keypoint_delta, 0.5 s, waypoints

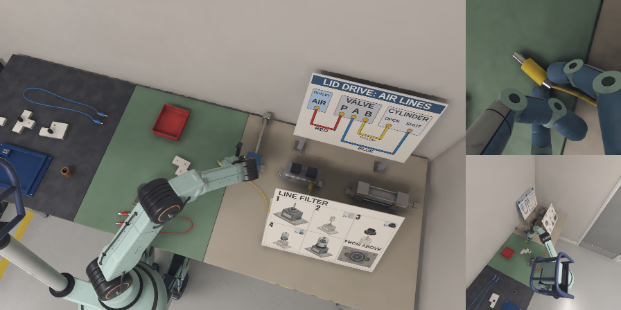R -41 1394 525, -34 86 37, 67 50 -55, 21, tips 0 28 103, 14 5 144, -13 4 144. Base. Camera 1408, 0 92 38, 100 0 0

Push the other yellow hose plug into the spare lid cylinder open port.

R499512502507505492493494503t500500500i481497491m520498491 B500500500
